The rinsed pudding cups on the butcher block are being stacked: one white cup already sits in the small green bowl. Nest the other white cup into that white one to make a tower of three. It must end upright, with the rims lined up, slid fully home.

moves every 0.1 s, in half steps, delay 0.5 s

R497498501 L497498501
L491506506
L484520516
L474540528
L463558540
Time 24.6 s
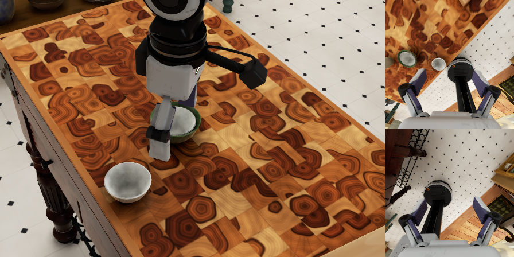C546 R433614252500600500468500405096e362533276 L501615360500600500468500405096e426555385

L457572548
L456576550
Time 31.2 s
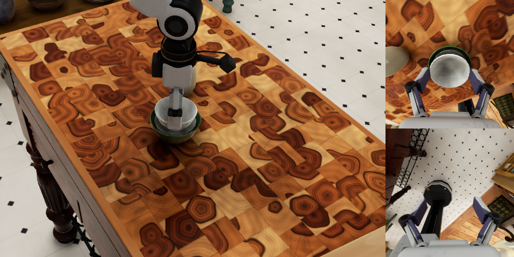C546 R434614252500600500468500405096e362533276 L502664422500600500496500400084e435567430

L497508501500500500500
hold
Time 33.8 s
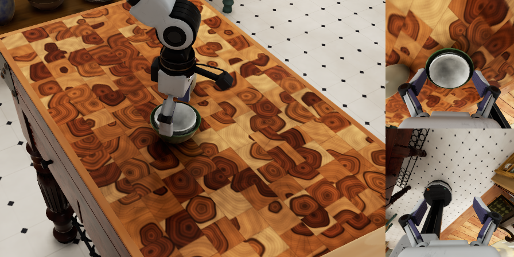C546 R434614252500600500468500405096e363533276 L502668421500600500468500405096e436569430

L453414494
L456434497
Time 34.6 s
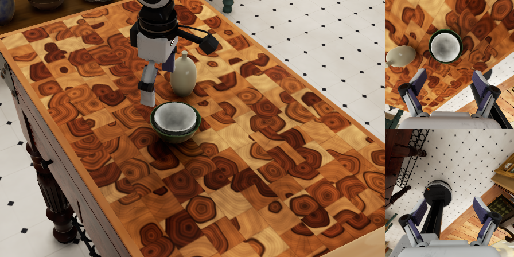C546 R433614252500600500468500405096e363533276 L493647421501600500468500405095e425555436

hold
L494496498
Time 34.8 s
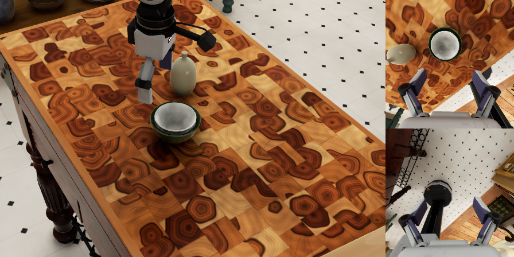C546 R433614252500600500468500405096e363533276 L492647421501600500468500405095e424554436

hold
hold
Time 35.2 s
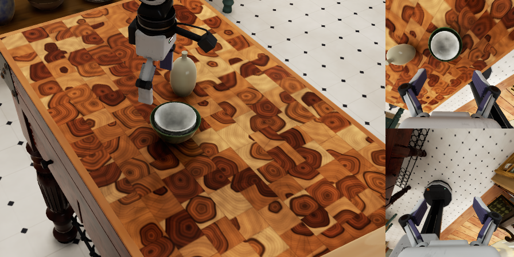C546 R433614252500600500468500405096e363533276 L492647421500600500468500405096e424554436

hold
hold
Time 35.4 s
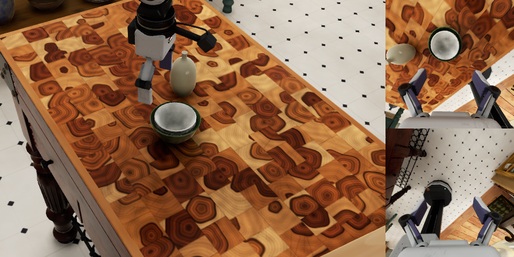C546 R434614252500600500468500405096e363533276 L492646421500600500468500405096e424554436

hold
hold
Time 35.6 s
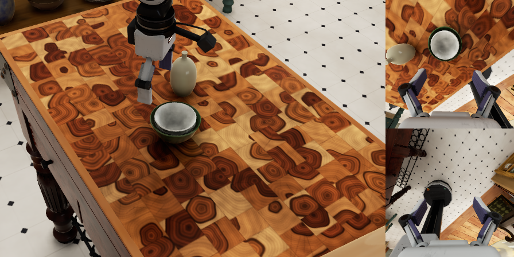C546 R434614252500600500468500405096e363533276 L492646421500600500468500405095e424554436

hold
hold
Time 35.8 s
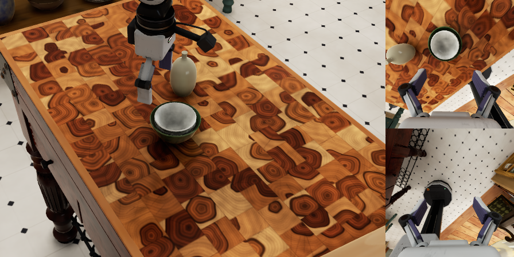C546 R433614252500600500468500405096e363533276 L492646421500600500468500405095e424554436

hold
hold
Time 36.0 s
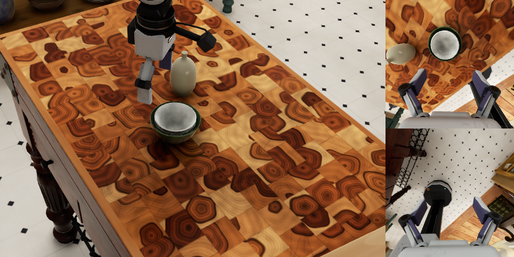C546 R434614252500600500468500405096e363533276 L492646421500600500468500405095e424554436

hold
hold
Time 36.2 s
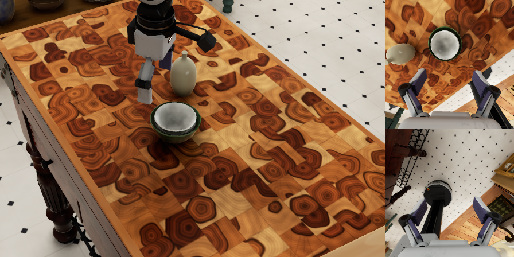C546 R434614252500600500468500405096e363533276 L492646421500600500468500405095e424554436

done
